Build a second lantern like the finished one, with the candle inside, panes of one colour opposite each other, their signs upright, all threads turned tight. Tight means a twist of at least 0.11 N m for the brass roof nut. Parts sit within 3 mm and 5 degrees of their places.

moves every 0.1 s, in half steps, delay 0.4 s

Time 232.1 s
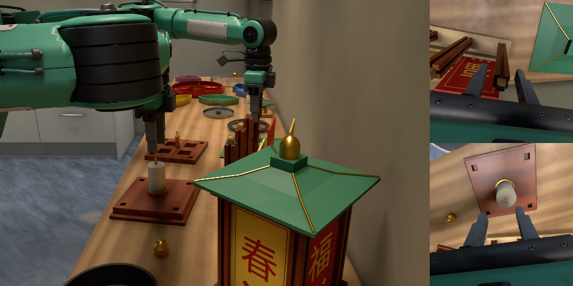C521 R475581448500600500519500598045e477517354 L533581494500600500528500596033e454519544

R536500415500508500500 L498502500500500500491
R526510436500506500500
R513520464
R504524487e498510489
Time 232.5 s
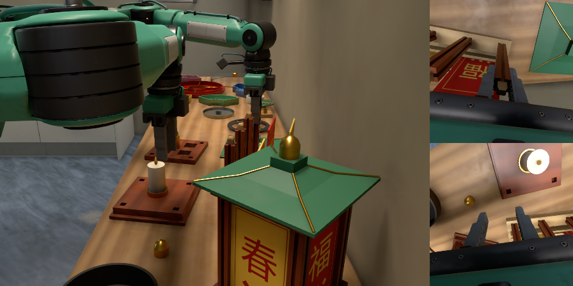C521 R484579427500600500525500597045e474516334 L533581493500600500528500596021e454519544

R500516498e501502504
R500506500
hold
hold
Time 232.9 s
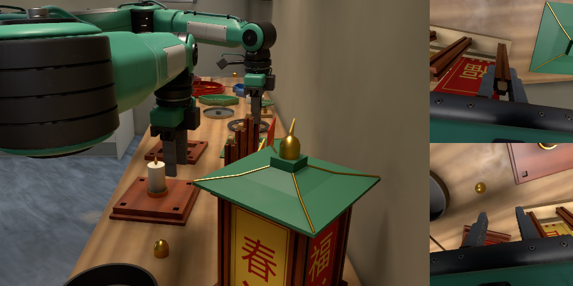C521 R488582418500600500528500596045e472518326 L533581493500600500528500596021e454519544

L496476499e503484494
L494452497
L477438492500498500500
L454446485
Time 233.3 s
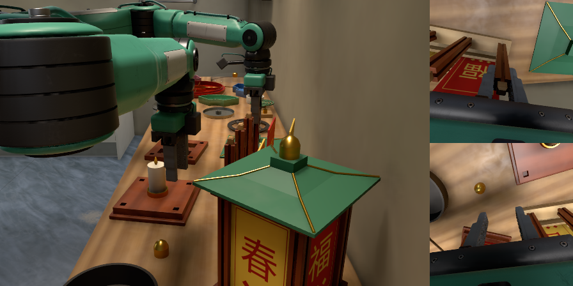C521 R488583418500600500528500596045e472518326 L533581493500600500528500596021e454519544

L428462481500496500500
L409476473
L398486469500496500500e467492535
L394490468500496502500e465490534
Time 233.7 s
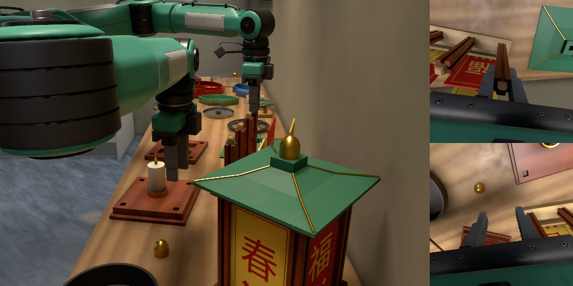C521 R489583418500600500528500596045e472518326 L530573493500600500527500596021e453515545

L394494468498494502500e466494532
L392496468e471500525
L392496468500496502500e473500524
L392496468500496502500e479498516
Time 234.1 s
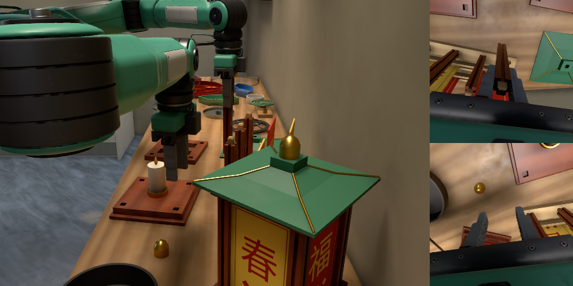C521 R488583418500600500528500596045e472518326 L509568487501600501524499597021e444512554

L392498466500494502500e481498515
L392498466e486500510
L394498468500496500500e489496506
L398498469500496500500
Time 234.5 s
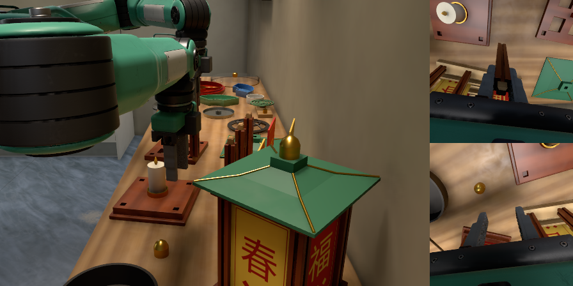C521 R488583418500600500528500596045e472518326 L488568481501600500521500598021e438512560

L417510475500496502500
L440520481
L468528488
L487526494
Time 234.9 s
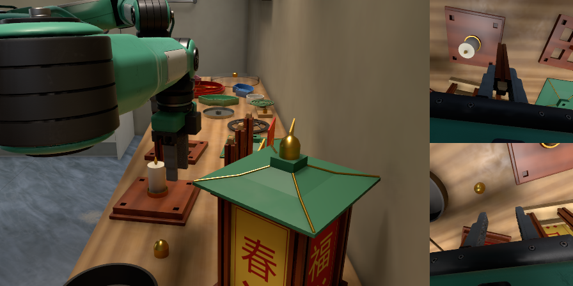C521 R488583418500600500528500596045e472518326 L466567475501600500518500598021e434511562

L496516497
hold
hold
hold
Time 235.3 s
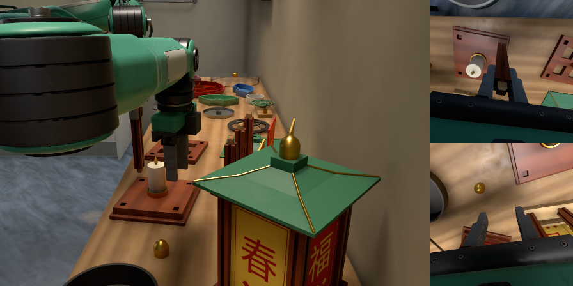C521 R488583418500600500528500596045e472518326 L458572472500600500517500599021e435513562

L500508498
L505518497
L505522497
L503520496
